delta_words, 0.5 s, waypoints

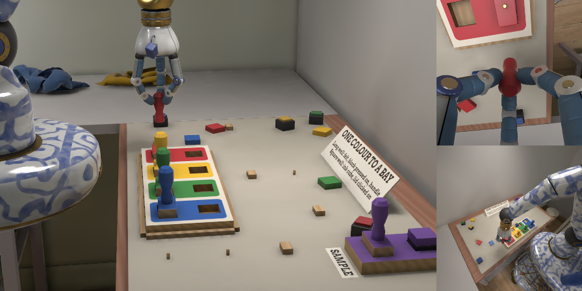R -122 370 1356, 1 100 0, -85 0 53, 19, tips 0 -17 146, 16 9 146, -15 9 146. Base. Camera 507, 0 33 94, 100 0 0

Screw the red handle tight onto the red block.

R right 2 down 4 near 57 tipnear 1 ccw 51 close 15t500510495i487493493m513492493 B500500500
